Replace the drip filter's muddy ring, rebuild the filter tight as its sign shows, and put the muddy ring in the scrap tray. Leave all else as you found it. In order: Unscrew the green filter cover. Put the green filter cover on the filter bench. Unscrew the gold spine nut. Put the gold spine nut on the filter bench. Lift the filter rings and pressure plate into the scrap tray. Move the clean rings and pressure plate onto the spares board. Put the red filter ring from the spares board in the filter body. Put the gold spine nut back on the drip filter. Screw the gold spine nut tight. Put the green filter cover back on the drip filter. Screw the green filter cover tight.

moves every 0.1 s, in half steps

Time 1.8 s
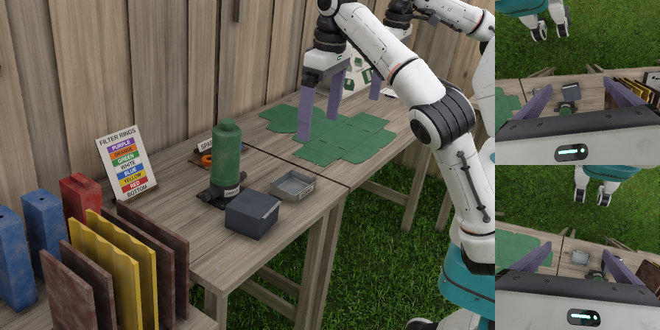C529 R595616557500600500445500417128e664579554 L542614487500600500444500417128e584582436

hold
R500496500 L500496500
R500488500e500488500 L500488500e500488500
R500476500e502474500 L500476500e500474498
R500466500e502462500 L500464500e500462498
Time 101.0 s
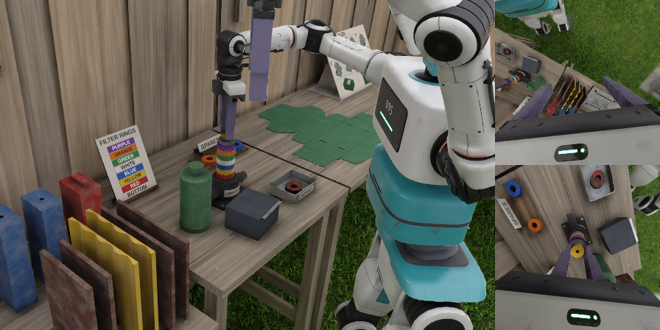C529 R492659564500600500538500407031e552595608 L505570430500600500500500400128e568538411

R500506500500526500500
R500506498500554500500
R500506498500584500500
R500506498500606500500e498494498
R500506498500616500500
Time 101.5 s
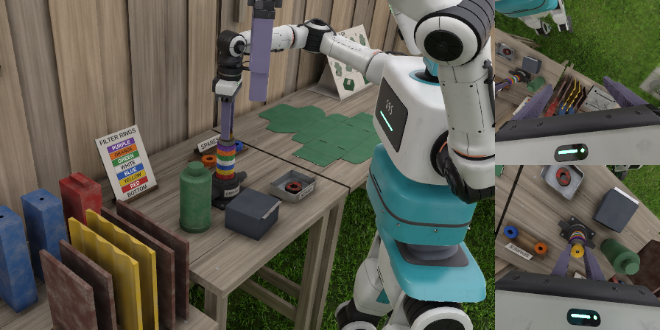C529 R492659564500600500470500405031e552594608 L505570430500600500500500400128e568538411

R500504498500618500500
R500504498500620500500
R500504498498620500500
R500504498498618500500e502492500
R501504496498618500500
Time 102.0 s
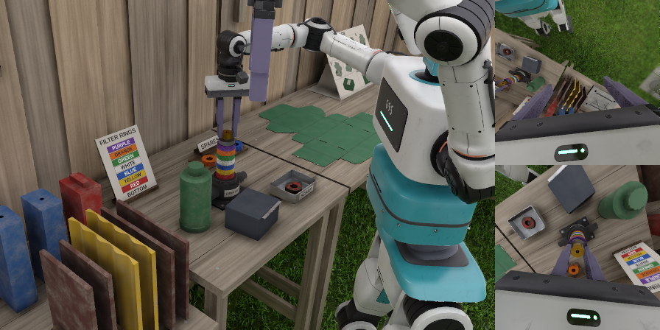C529 R492659564500600500401500484031e552593608 L505570430500600500500500400128e568538411

R501504496500618500500
R501504496500618500500
R500502498498618502500
R500502498498618502500e502492500
R500502498500618500500
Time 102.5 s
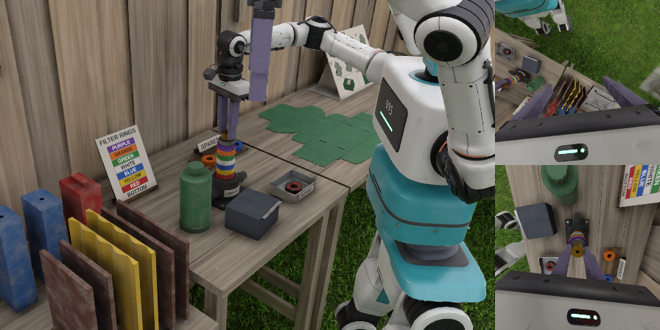C529 R492659564500600500441500581031e553592608 L505570430500600500500500400128e568538411

R500502498500618500500
R500502498500618500500
R500502498500618500500e500490498
R500502498500618502500
R500500498500618502500
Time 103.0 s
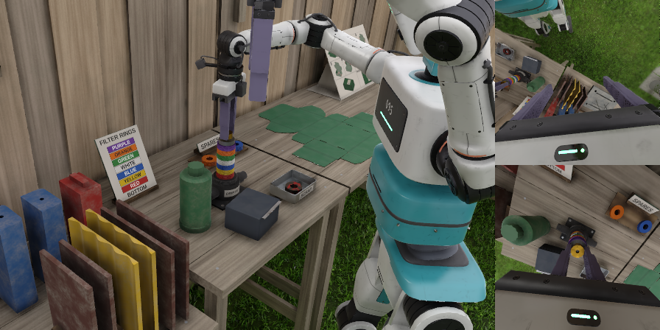C529 R492659564500600501545500589031e553590607 L505570430500600500500500400128e568538411

R500500498498618500500
R500500498498616500500
R500500498498616500500e500490498
R500500498500618500500
R500500500500618500500
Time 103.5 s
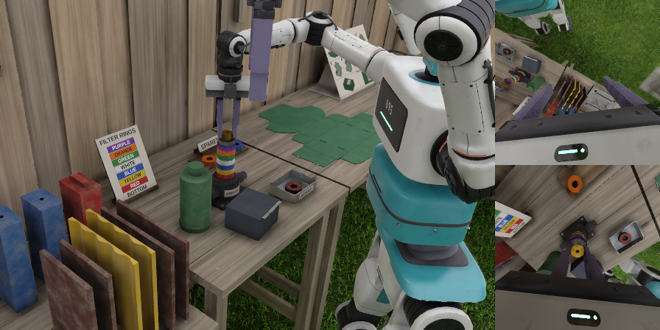C529 R492659564500600500600500500030e553588607 L505570430500600500500500400128e568538411

R500500500500614500500
R500500500500596500500
R500500500500572500500
R500500500500540500500
hold
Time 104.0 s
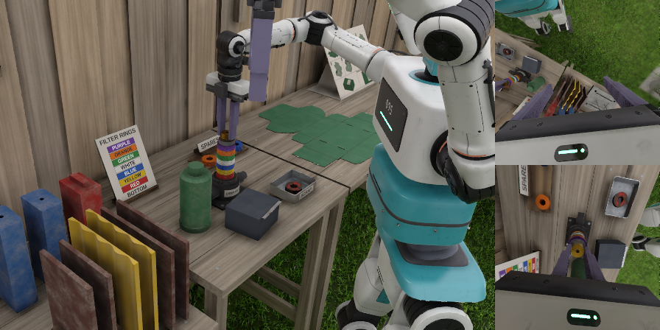C529 R491659564500600500579500439030e553588607 L505570430500600500500500400128e568538411

hold
R502500500500498500511
R502500500500492500500
R502500500500472500500
R500500500500448500500e502496500
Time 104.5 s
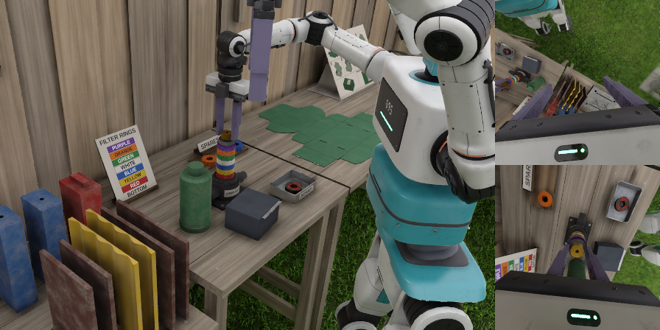C529 R492659564500600500587500451041e553588607 L505570430500600500500500400128e568538411

R498500500500418500500
R498498500500394500500
R500500500500386500500
R500500500500384500500
R500500500500382500500e502504502
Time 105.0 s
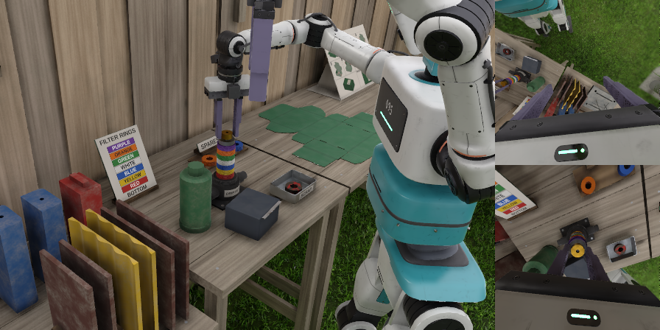C529 R492659564500600500588500547041e553590607 L505570430500600500500500400128e568538411

R500500500500382500500
R500500500500382500500
R500500500500382500500
R500500500500384500500e502504502
R500500500500384500500
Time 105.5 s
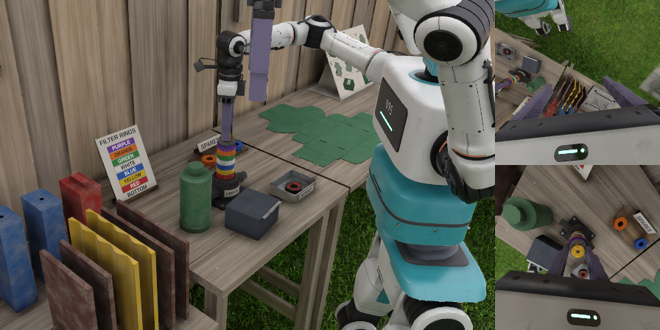C529 R492659564500600500499500600041e552591607 L505570430500600500500500400128e568538411

R500500500500382500500
R500500500500382500500e504500503
R500500500500382500500
R500500500500382500500
R500502500500384500500
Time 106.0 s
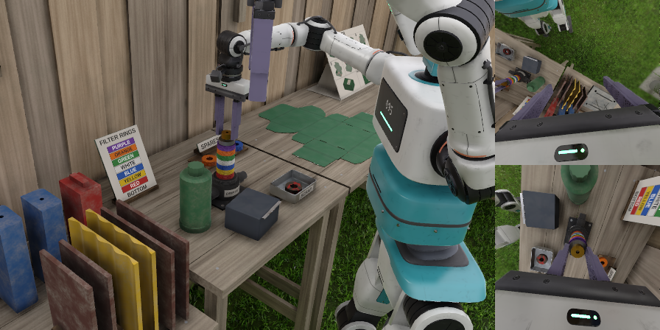C529 R492659564500600500410500544041e552592608 L505570430500600500500500400128e568538411

R500502500500384500500
R500500500500382500500e500500500
R500500500500382500500
R500498500500384500500
R500500500502384500500
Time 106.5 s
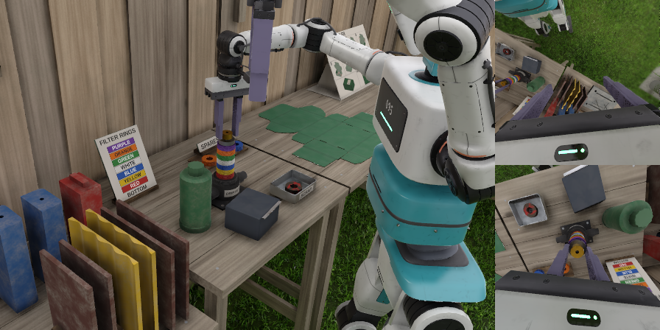C529 R492659564500600500420500440041e552593608 L505570430500600500500500400128e568538411

R500500500502382500500
R500500500500382500500e500500500
R500500500500382500500
R500500500500386500460
R500500500500404500500
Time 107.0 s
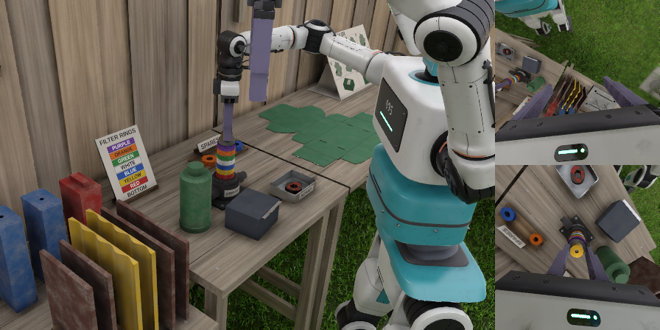C529 R492659564500600500514500401041e552595608 L505570430500600500500500400128e568538411

R500500500502434500500
R500500500502488500500
R500500498500540500500
R500500498500582500500e502492500
R500500498500608500500
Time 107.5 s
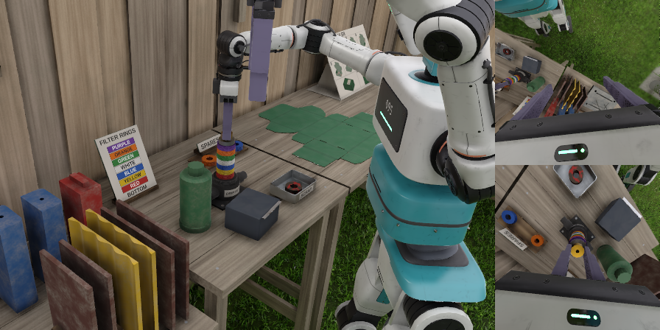C529 R491659564500600500491500400031e552595608 L505570430500600500500500400128e568538411

R500500498498616500500
R500500498498618500500
R500500498498618500500e502492500
R501500496498618500500
R500500498500618500500
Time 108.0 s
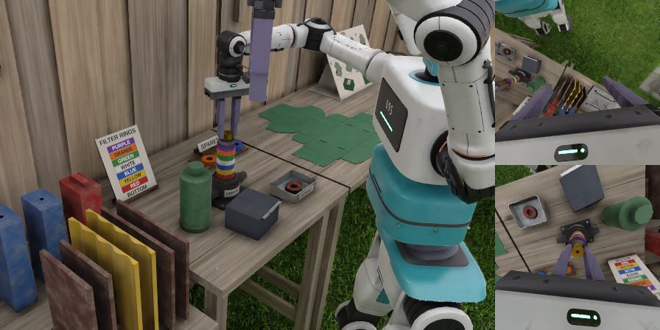C529 R492659564500600500407500463030e552593608 L505570430500600500500500400128e568538411

R500500498500616500500
R500500498500616502500
R500500498500618500500e502492500
R500500498500618500500
R500500498500618502500
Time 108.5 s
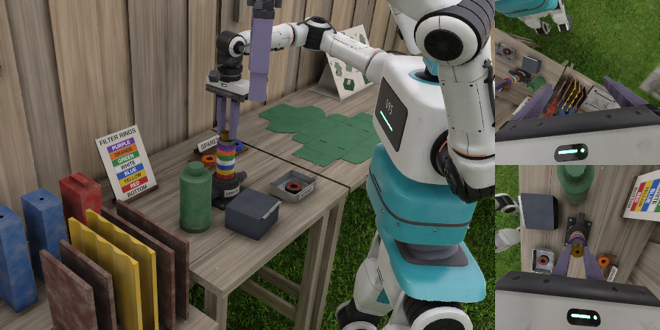C529 R492659564500600500425500566030e552592607 L505570430500600500500500400128e568538410

R500500498500618502500
R500500498500618500500e500492498
R500500498500616502500
R500500498500616502500
R500500498500618500500
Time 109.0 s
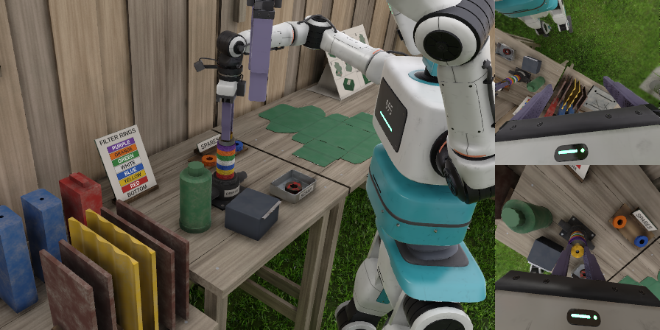C529 R492659564500600500525500597030e553591607 L505570430500600500500500400128e568538411

R500500498500618500500e500490498
R500500498500618500500
R500500498500618500500
R500500498500618502500
R500500498500616500500e502488498
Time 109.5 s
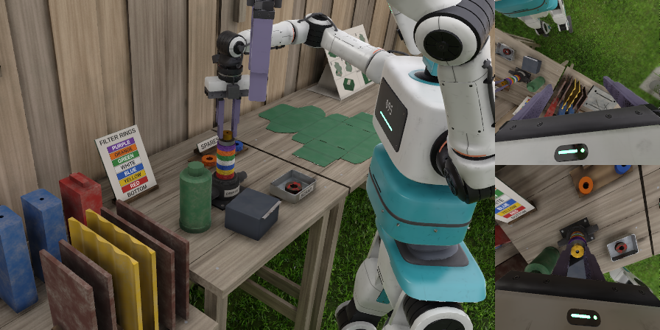C529 R492659564500600500598500522030e553590607 L505570430500600500500500400128e568538411

R500500498500616500500
R500500498500614502500
R500500498500596500500
R500500498500572500500
R500500498500540502500
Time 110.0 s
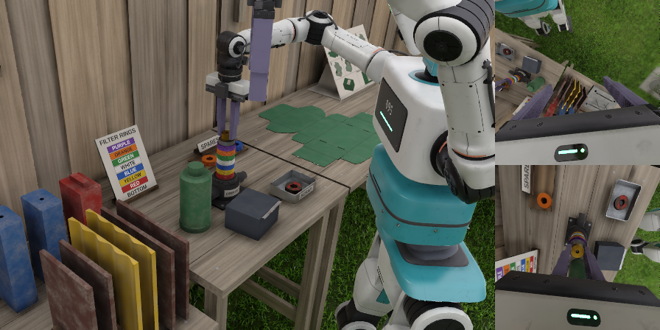C529 R492659564500600500581500441030e553588607 L505570430500600500500500400128e568538411

hold
hold
hold
R500500498500498500511
R500500498500492500500
R500500498500472502500
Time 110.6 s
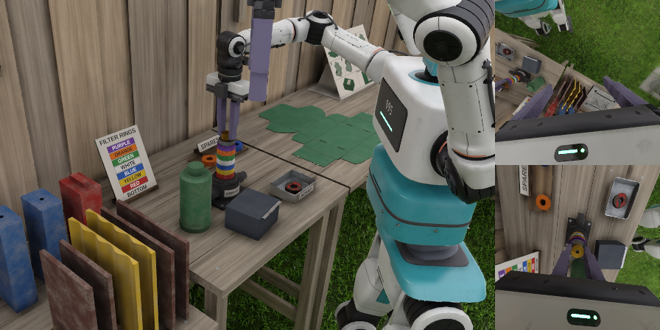C529 R492659564500600500582500442038e553588607 L505570430500600500500500400128e568538411

R500500498500446500500
R500500500500416500500
R498500500500394500500e500500500
R500500502500386500500
R500500500500384500500
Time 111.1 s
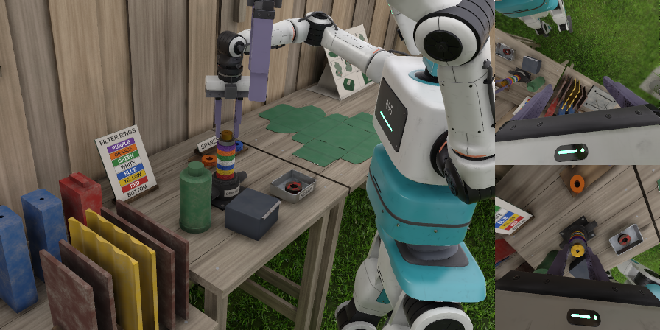C529 R492659564500600500597500526041e553589607 L505570430500600500500500400128e568538411

R500502500500382500500
R500500500500382500500
R500500500500382500500
R500500500500382500500e500500500
R500500500500384500500
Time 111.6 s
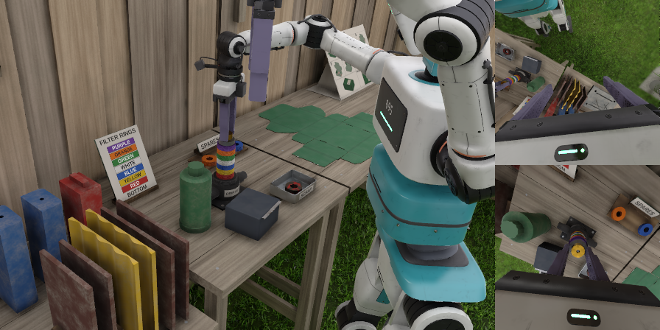C529 R492660564500600500520500598041e553591607 L505570430500600500500500400128e568538411

R500500500500384502500
R500500500500382500500
R500500502500382500500
R500500500500382500500e500500500
R500500500502382500500
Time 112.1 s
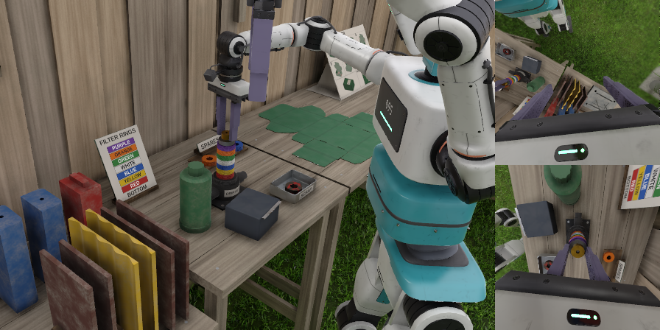C529 R492659564500600500422500562041e553592608 L505570430500600500500500400128e568538411

R500500500500382500500
R500500500500384500500
R500500500500384500500
R500500500500382500500e500500500
R500500500500382500500
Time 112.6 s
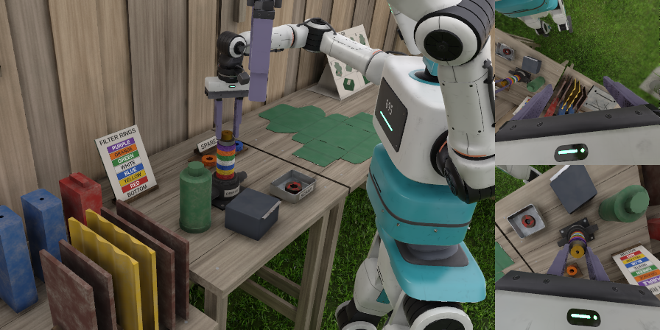C529 R492659564500600500409500459041e552593608 L505570430500600500500500400128e568538411

R500500500500384500500
R500502500502384500500
R500500500502382500500
R500500500500382500500e500500500
R500500500500386500460
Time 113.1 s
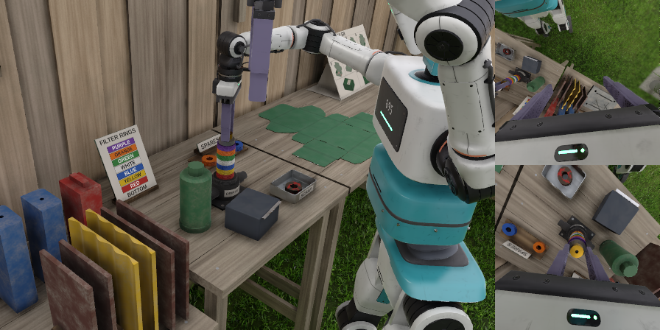C529 R492660564500600500495500400041e552595608 L505570430500600500500500400128e568538410

R500498500500404500500
R500500500502434500500
R500500498500488500500
R500500498500540500500
R500500498500582500500
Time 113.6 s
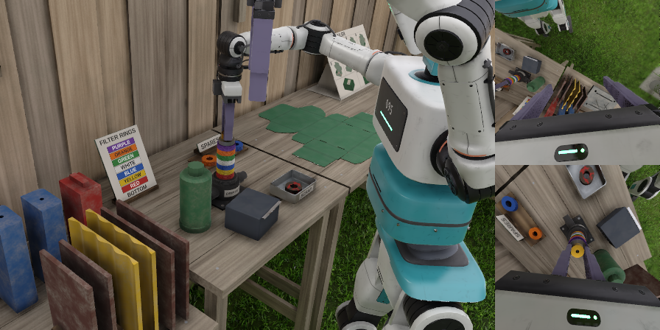C529 R492660564500600500511500401030e552595608 L505570430500600500500500400128e568538410

R500500498500608500500e500490498
R500500498500616500500
R500500498498618500500
R500500498498618500500
R500500498498618500500
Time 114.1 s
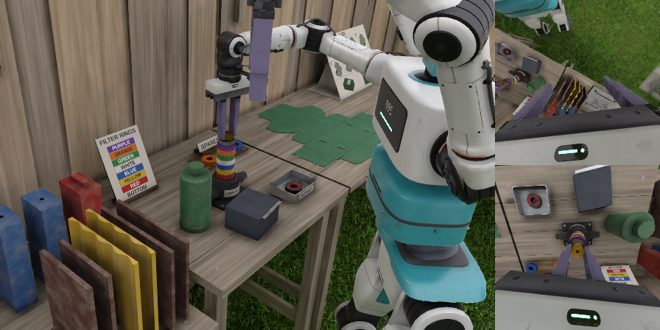C529 R492660564500600501417500444030e552594608 L505570430500600500500500400128e568538411

R500500498498616500500e502492500
R500500498498616502500
R500500498498618502500
R500500498498618502500
R500500498500618502500e502494500
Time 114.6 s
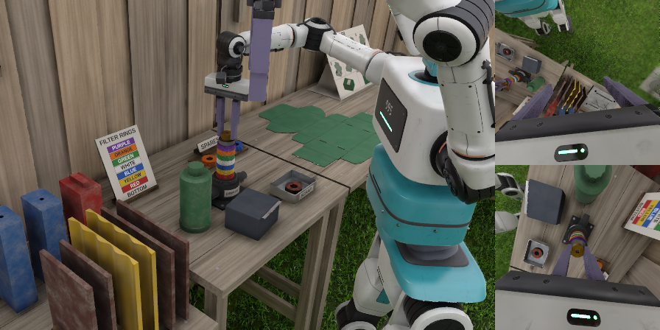C529 R492660564501600500412500548030e552593608 L505570430500600500500500400128e568538411

R500500498500618502500
R500500498500618502500
R500500498500618502500
R500500498500616502500e502490500
R500500498500616502500
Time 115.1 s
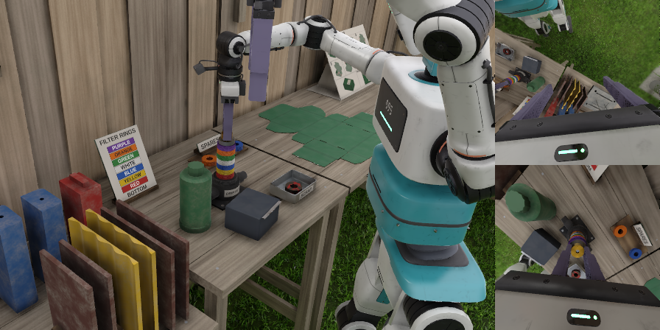C529 R492660564501600500503500600030e552591607 L505570430500600500500500400128e568538411

R500500498500618502500
R500500498500618502500
R500500498500618500500
R500500498500618500500e500490498
R500500498500618500500
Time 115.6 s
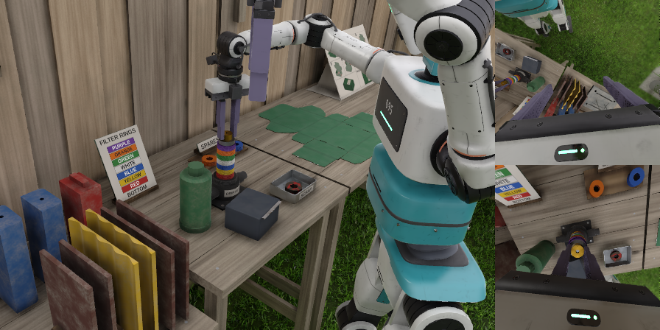C529 R492660564500600500591500543030e553590607 L505570430500600500500500400128e568538411

R500500498500616500500
R500500498500616500500
R500500498500614500500e499490496
R500500498500596500500
R500500498500572500500
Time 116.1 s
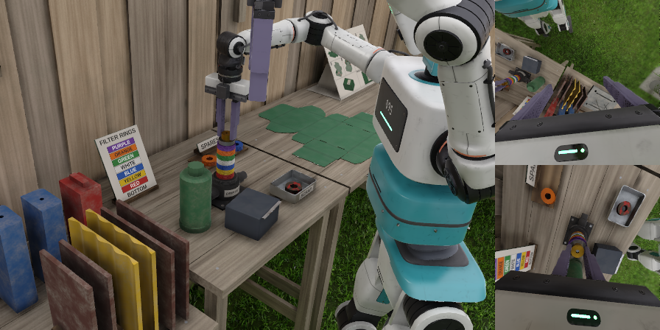C529 R492660564500600500586500448030e553588607 L505570430500600500500500400128e568538411

R500500498500540500500
hold
hold
R500500498500498500511
R500500498500492500500
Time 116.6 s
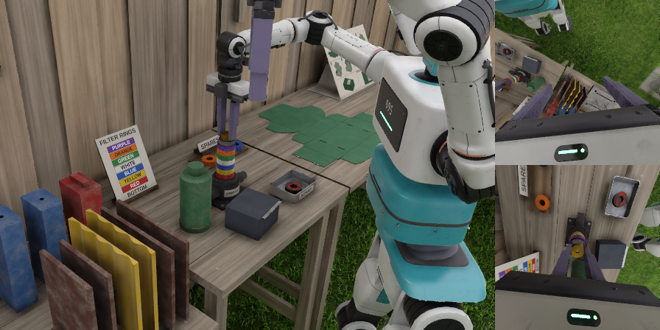C529 R492660564500600500579500439030e553588607 L505570430500600500500500400128e568538411

R500500498500472500500
R500500498500446500500
R500500498500416500500
R500500498500392500500
R500500498500382500500e502502502
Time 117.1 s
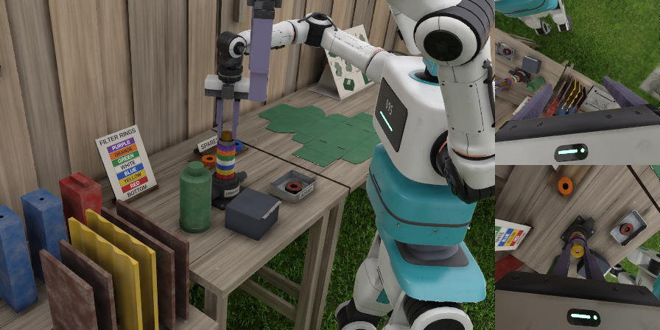C529 R492660564500600500600500503035e553589607 L505570430500600500500500400128e568538411

R500500498500380500500
R500500500500380500500
R500502502500382500500
R500500502500382500500
R500500500500382500500e500502500
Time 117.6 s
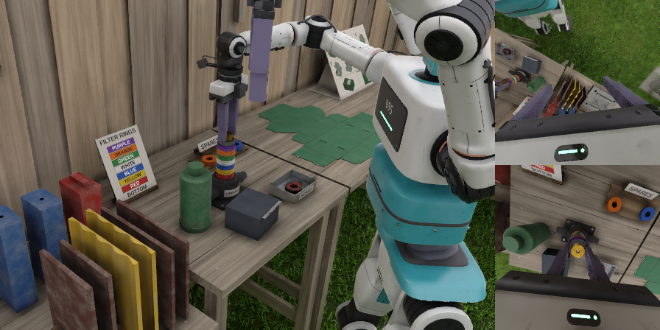C529 R492660564500600500541500591041e553591607 L505570430500600500500500400128e568538410

R500500500500384500500
R500500500500384500500
R500500502500382500500
R500500500500382500500e500502500
R500500500500384500500
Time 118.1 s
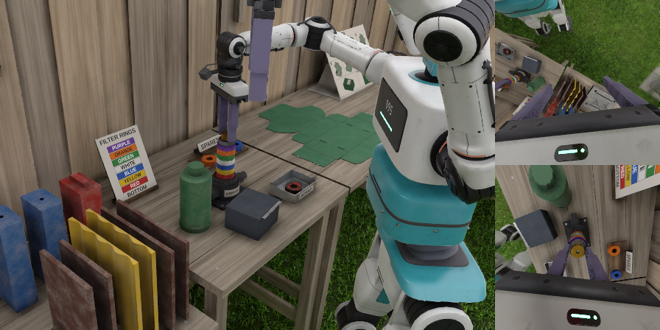C529 R492660564500600500437500578041e552592608 L505570430500600500500500400128e568538411

R500500500500384500500
R500500500500382500500
R500500500500382500500e500500500
R500500500500382500500
R500500500500382500500
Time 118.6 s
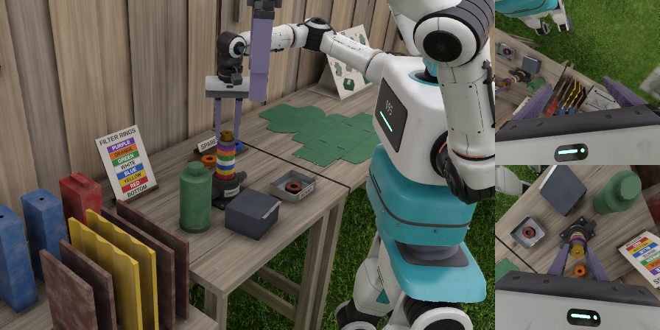C529 R492660564500600500402500479041e552593608 L505570430500600500500500400128e568538411

R500500500500384500500
R500500500500384500500
R500500500500382500500e500498500
R500500500502382500500
R500500500500382500500
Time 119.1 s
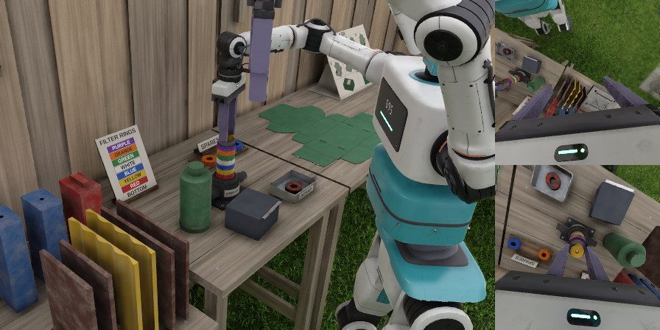C529 R492660564500600500474500404041e552594608 L505570430500600500500500400128e568538411

R500500500500386500460
R500500502500406500500
R500500500500434500500
R500500500500488500500
R500500500500540500500e502492500
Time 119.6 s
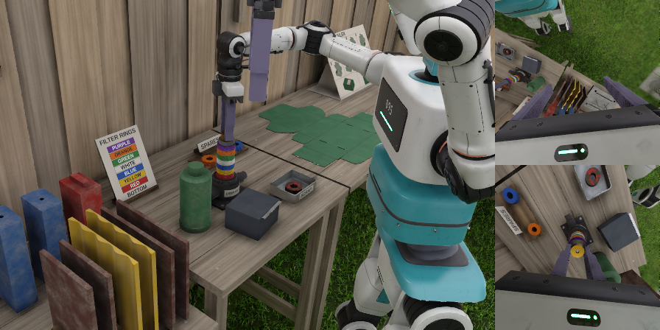C529 R492660564500600500525500403032e552596608 L505570430500600500500500400128e568538411

R500500498500582500500
R500500498500606500500
R500500498500616500500
R500500498500618500500
R500500498500618500500e502492500
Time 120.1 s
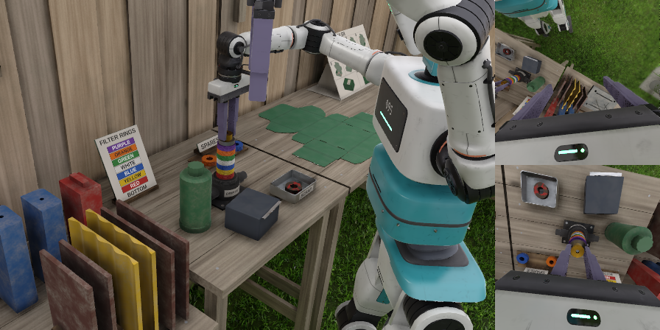C529 R492660564500600500431500427032e552595608 L505570430500600500500500400128e568538411

R500500498500618500500
R500500498500616500500
R500500498500616500500
R501500496500618500500e500490498
R501500496500618500500
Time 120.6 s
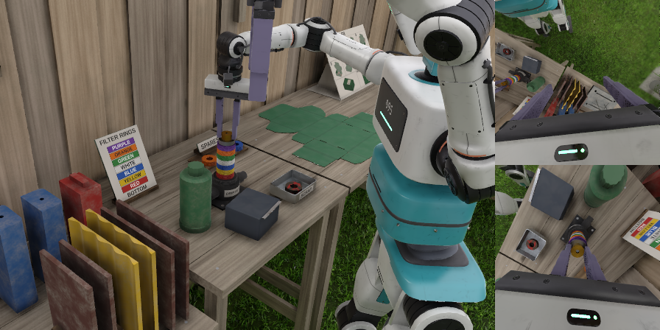C529 R492660564500600500404500528032e552593608 L505570430500600500500500400128e568538411

R500500498500618500500
R500500498500618502500
R500500498500618502500
R500500498500616502500
R498500498500616502500e500490498
